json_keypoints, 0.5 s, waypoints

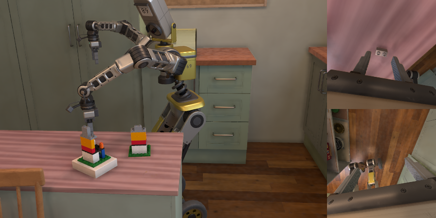R 389 -309 254, 0 0 -100, 0 -100 0, 110. L 514 303 51, -1 0 -100, -3 -100 0, 51. Base. Camera 634 1824 725, -28 -89 -36, -95 31 -3
{"right": {"points": [388.6, -309.1, 373.6, 388.6, -244.1, 253.6, 388.6, -374.1, 253.6]}, "left": {"points": [514.9, 303.3, 171.3, 512.9, 267.4, 51.4, 515.3, 338.8, 51.2]}, "base": [0.0, 0.0, 0.000]}

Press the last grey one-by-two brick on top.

{"right": {"points": [388.5, -309.0, 373.8, 388.6, -244.0, 253.8, 388.5, -374.0, 253.8]}, "left": {"points": [514.1, 303.9, 140.0, 512.0, 267.7, 20.2, 515.5, 339.1, 19.9]}, "base": [0.4, 0.0, 0.000]}
